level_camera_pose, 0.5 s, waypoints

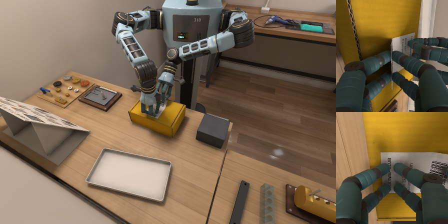R -91 551 498, 0 100 0, 44 0 90, 4, tips 18 -11 131, 19 10 131, -19 10 131, -19 -10 131. L -53 546 575, -33 66 -67, -32 -75 -58, 0, tips 19 5 131, 19 -6 131, -19 -5 130, -19 7 130. Base. Camera 647, -2 74 67, 100 3 0
R477638375500600500544500590004t500500500i500500500m500500500r500500500 L487637394467566433468425442000t500500500i500500500m500500500r500500500 B500500500

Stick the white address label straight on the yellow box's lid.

R477639375500600499544501590002 L487636393467568434470426440000t500503500i500497500m500496500r500503500
